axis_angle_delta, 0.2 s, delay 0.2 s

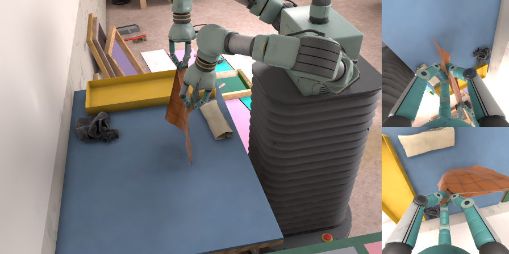R 483 -54 285, 6 17 -98, 59 79 17, 0, tips 0 -7 147, -1 9 147, -8 2 148. L 495 190 284, 27 -19 -94, 95 21 23, 0, tips 0 8 148, 6 -4 149, -5 -5 148. Base. Camera 619 1151 961, -10 -78 -62, -98 16 -5

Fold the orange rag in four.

right position: 2.9 -1.0 -0.1; rotation: 0.68 0.47 -0.56 12.9; gripper: 1.7; thumb: 0.0 1.7 -1.0; index: -1.7 -1.9 -1.6; middle: 2.4 -1.1 -1.6
left position: -3.4 -1.1 0.0; rotation: -0.14 0.15 0.98 13.8; gripper: 1.9; thumb: 0.0 -2.0 -1.2; index: -2.3 1.4 -1.8; middle: 2.2 1.5 -1.7
base: 0.0 0.0 0.0
